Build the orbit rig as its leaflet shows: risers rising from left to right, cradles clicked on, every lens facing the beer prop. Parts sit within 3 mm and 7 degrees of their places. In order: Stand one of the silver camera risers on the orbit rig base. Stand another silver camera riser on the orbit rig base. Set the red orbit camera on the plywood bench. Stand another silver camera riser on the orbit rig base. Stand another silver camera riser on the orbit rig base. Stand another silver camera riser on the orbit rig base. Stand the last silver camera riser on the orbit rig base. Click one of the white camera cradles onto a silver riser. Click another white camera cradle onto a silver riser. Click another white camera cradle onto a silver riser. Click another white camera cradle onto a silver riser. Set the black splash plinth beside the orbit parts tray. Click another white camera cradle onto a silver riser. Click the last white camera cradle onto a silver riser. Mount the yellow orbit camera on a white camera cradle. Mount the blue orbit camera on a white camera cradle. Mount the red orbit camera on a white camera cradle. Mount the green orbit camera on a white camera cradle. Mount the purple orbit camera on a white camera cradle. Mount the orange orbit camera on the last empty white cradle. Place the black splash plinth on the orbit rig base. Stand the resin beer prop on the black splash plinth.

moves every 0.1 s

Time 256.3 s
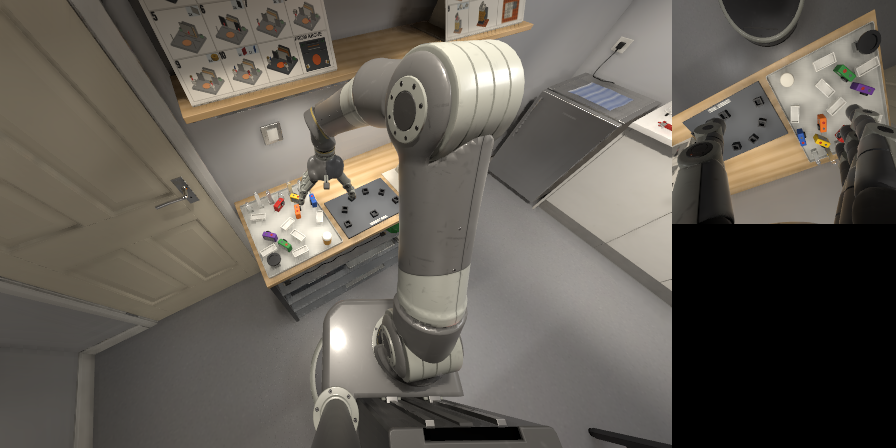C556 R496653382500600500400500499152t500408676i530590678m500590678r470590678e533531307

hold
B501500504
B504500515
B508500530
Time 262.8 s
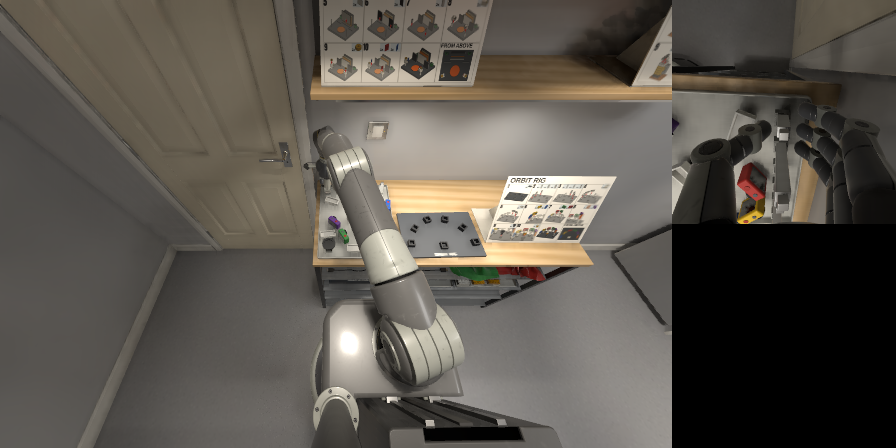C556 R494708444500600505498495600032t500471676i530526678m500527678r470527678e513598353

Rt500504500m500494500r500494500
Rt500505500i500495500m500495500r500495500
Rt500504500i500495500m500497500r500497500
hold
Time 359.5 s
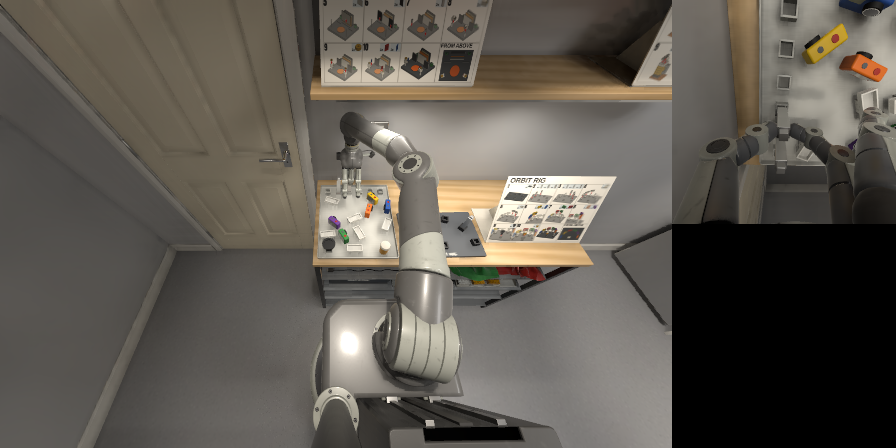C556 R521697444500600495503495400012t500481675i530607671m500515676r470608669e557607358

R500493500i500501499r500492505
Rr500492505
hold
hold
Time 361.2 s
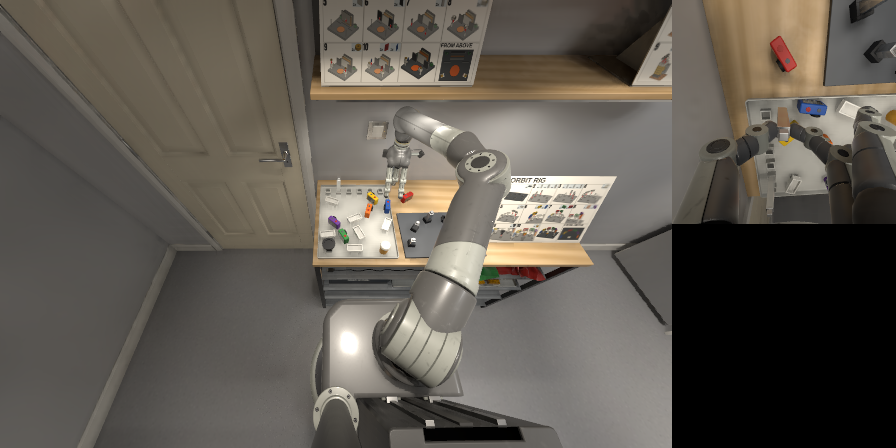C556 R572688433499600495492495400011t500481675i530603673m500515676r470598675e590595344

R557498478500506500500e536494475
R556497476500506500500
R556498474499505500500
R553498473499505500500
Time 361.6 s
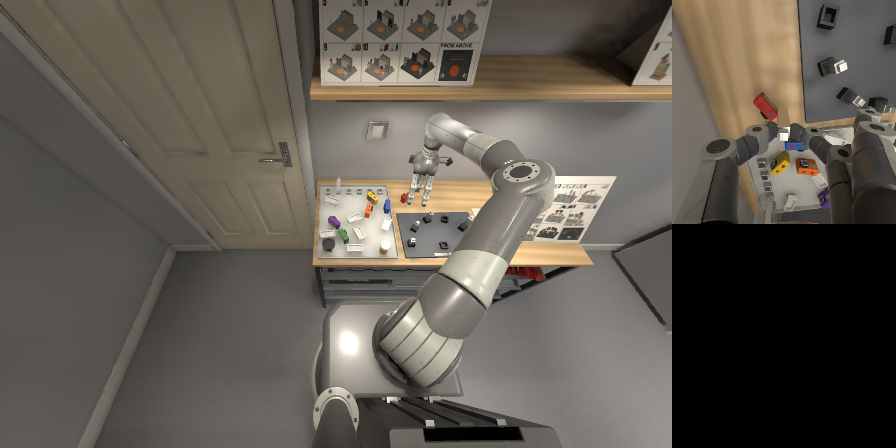C556 R597687423499600495484495401011t500481675i530603673m500515676r470598675e606592333

R552498470500505500500
R552498468500504500500e527494468
R551500466500504500500e525496469
R547503466499504500500e522498469
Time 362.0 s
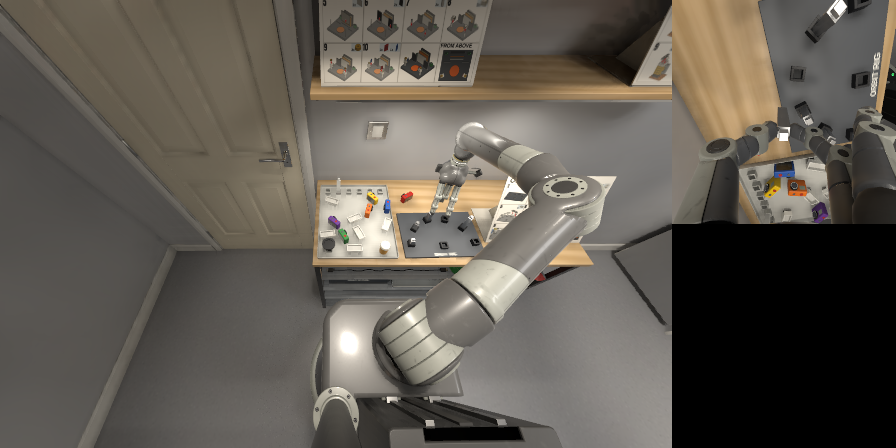C556 R620687408499600496477496403011t500481675i530603673m500515676r470598675e617588318

R540508470
R531513475499501500500
R518515485
R509514492500501500500
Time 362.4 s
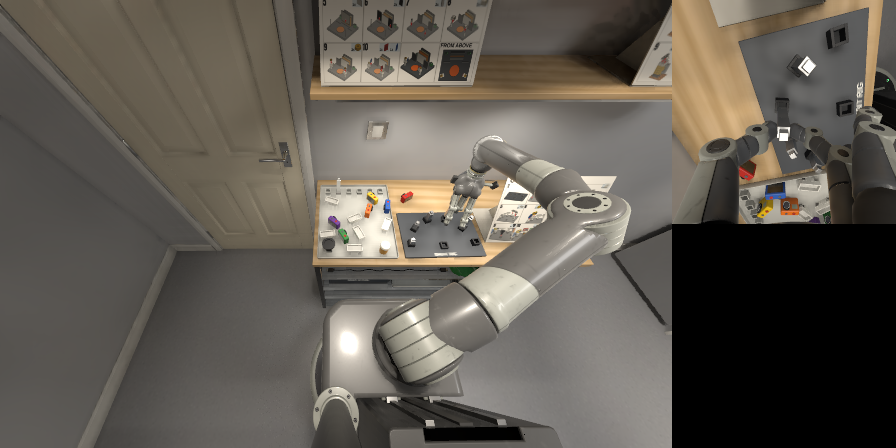C556 R631692399498600495475495403011t500481675i530603673m500515676r470598675e624590310

R503508497
hold
hold
hold
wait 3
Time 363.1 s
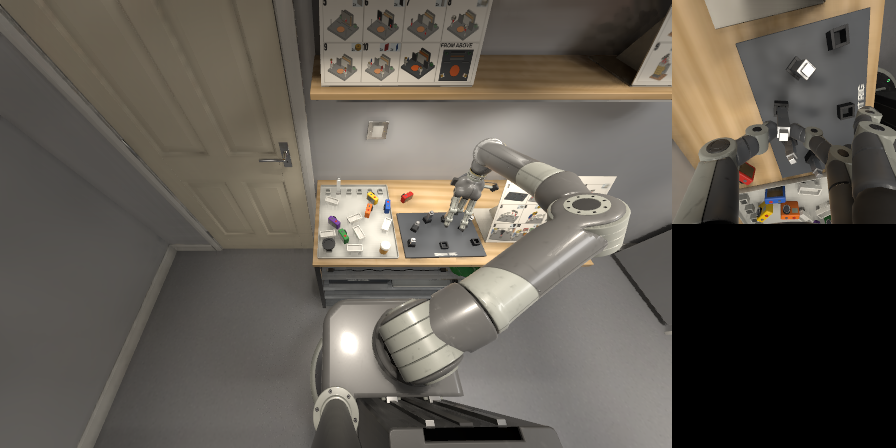C556 R632694399498600495475495403011t500481675i530603673m500515676r470598675e625591309

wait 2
R499500501
Rt500518493
R499500500
hold
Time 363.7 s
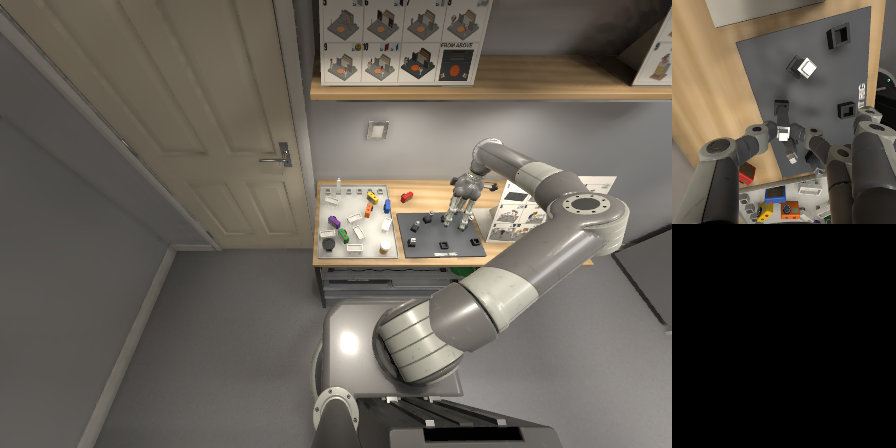C556 R632694399498600495475495403012t500480675i530603673m500515676r470599675e625591309

hold
R500501500
R500502500
R500503500
R501503500
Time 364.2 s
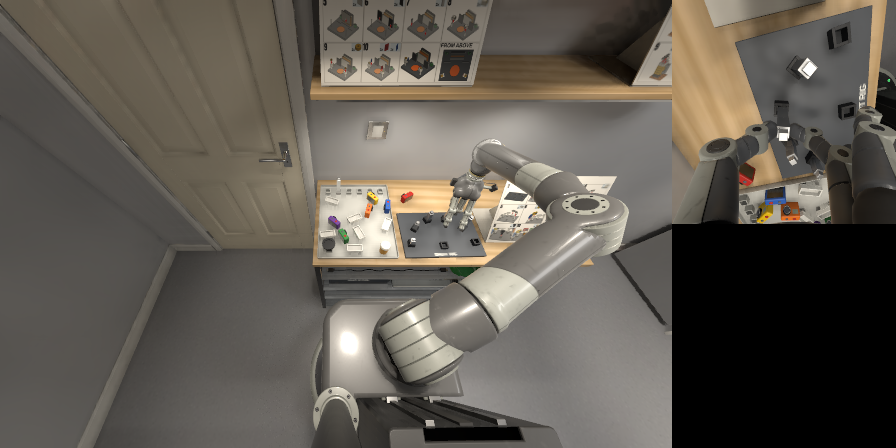C556 R632695399498600495475495403012t500480675i530603673m500515676r470598675e625592309

R500504499
R500505499
Rt500517493m500472486
hold
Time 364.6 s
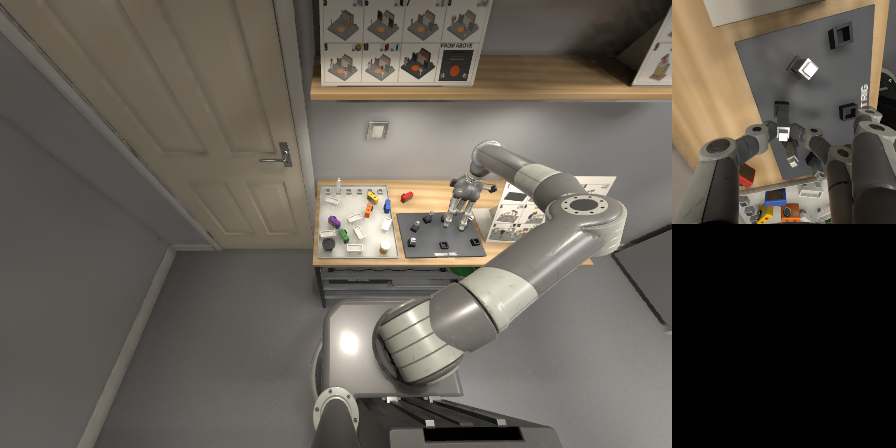C556 R632695399498600496474495403012t500480675i530603673m500515676r470598675e625592310

R500504500
hold
hold
R500500499
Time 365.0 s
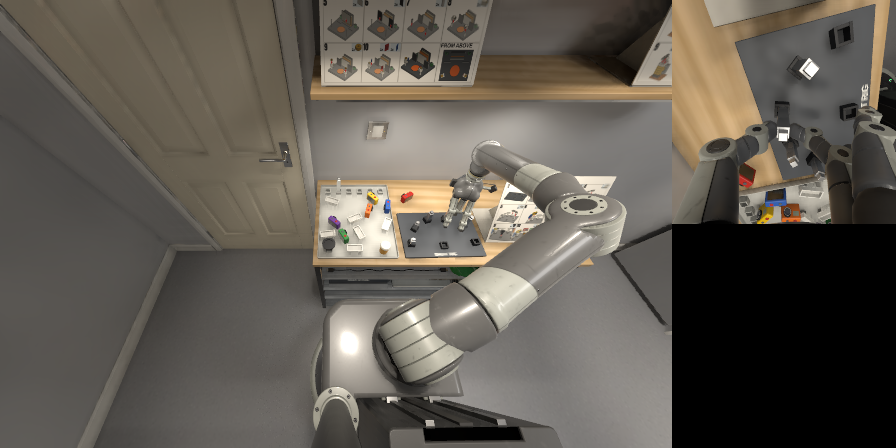C556 R632696399498600496474495403012t500480675i530603673m500515676r470598675e625592310

R500497499
R500495499
R500494500
R500496500
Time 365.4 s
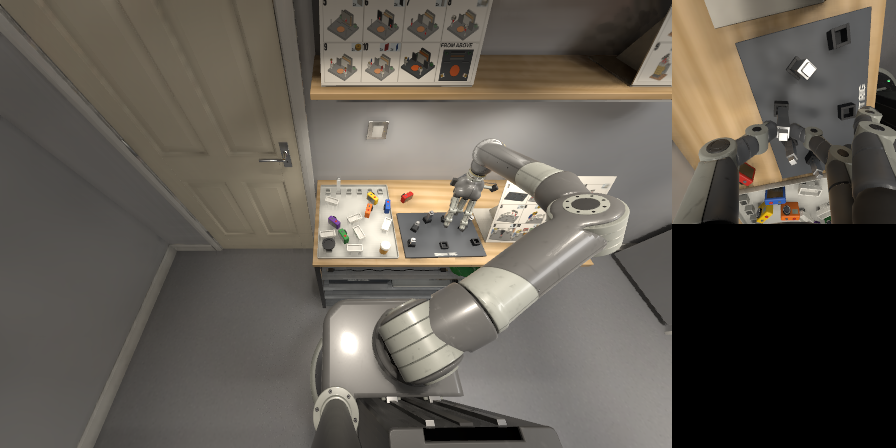C556 R632694399498600495475495403012t500480675i530603673m500515676r470598675e625591309

hold
hold
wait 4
R500501500501501500500
R500502500501502500500
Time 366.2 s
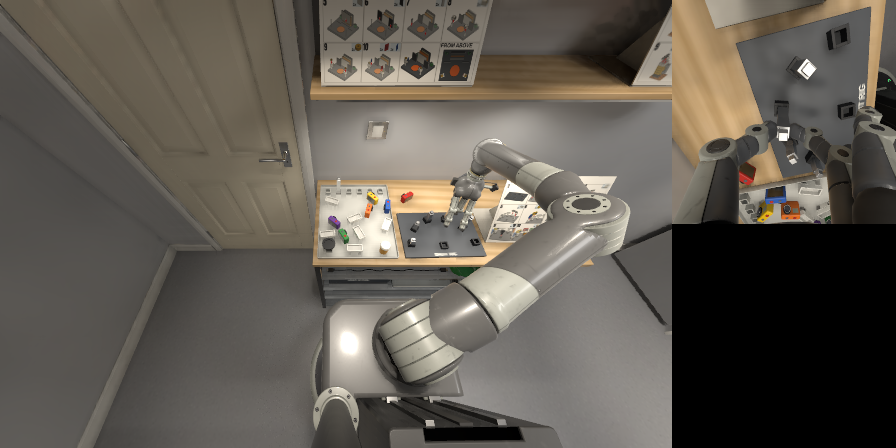C556 R632694399498600496474496404012t500480675i530603673m500515676r470598675e625591309

R500503499
R500503500
R500504500
R500505500
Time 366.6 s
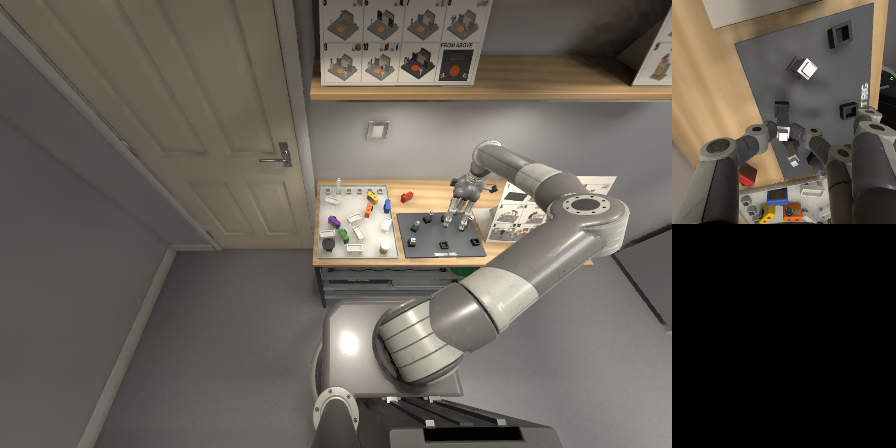C556 R632695399498600496473496404012t500480675i530603673m500515676r470598675e625592309

hold
hold
hold
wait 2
R500503500
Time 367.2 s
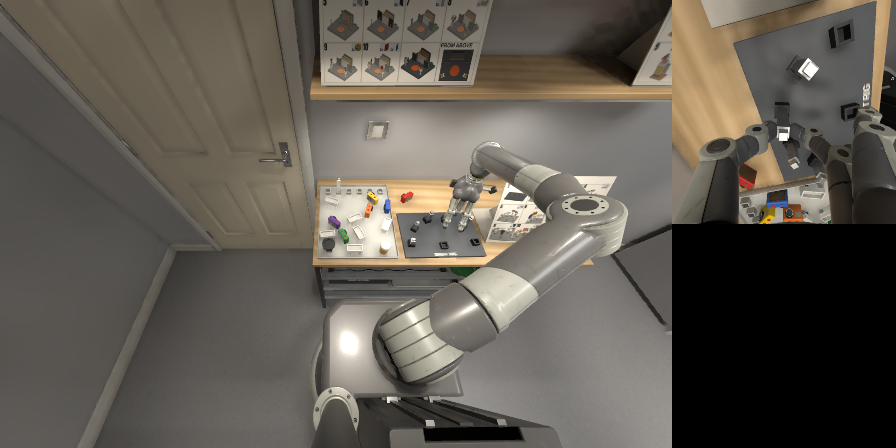C556 R632696399498600496473496404012t500480675i530603673m500515676r470598675e625592309

R500506499e503507498
R499508499e503508499
R499507500e501505500
R500505500e500502501
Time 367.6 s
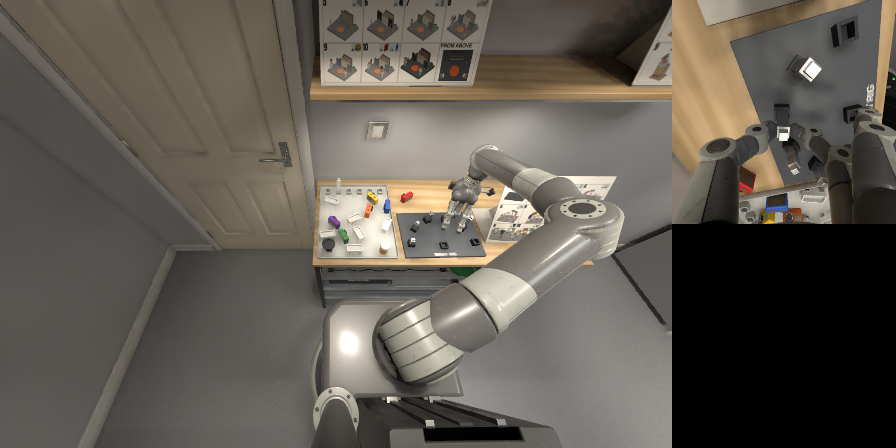C556 R632700399498600496473496404012t500480675i530603673m500515676r470598675e626595309

R500503500t500513495i500504498m500478490
Rt500505498i500501499m500492497
Rt500499500i500499500m500501500
Rt500498500i500499501m500502500
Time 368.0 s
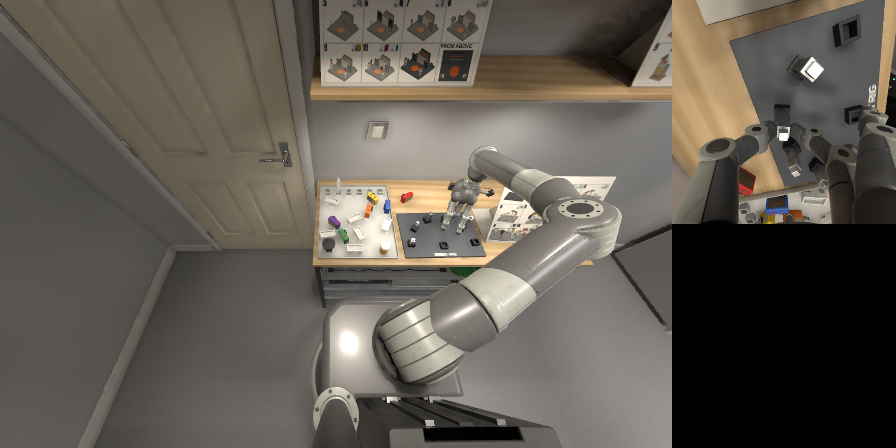C556 R632701399498600496473496404014t500479675i530603673m500516677r470598675e626595310

Rt500497500m500503500
Rt500496500m500503500
Rt500494500i500510493m500506500r500513492
Rt500496501i500511492m500506501r500515491
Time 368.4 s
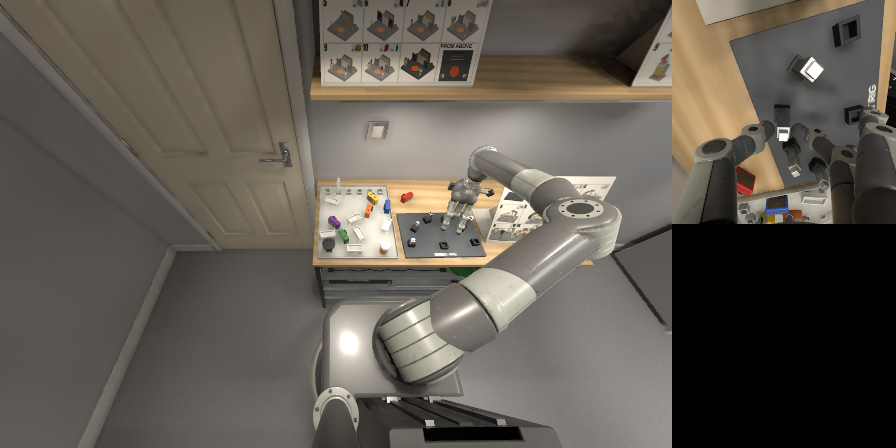C556 R632701399498600496473496404024t500474675i530607671m500521677r470604672e626595310

Ri500516488m500505501r500516490
Ri500512491r500514490
Rt500499500i500510492r500511491
R499500500i500506495
